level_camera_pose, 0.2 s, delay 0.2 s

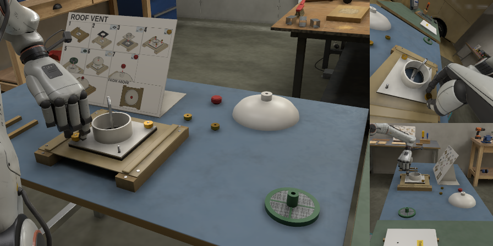R -294 455 825, 0 100 0, 72 0 -69, 3, tips 12 49 176, 31 83 178, 9 63 99, -14 59 88, -31 58 79. Base. Camera 526, -2 47 88, 100 4 0
R426614456500600500572500431003t500500500i500500500m500500500r500500500l500500500 B500500500

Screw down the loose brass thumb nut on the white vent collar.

R426614456500600500572500431000t514512496i493488496m500500499
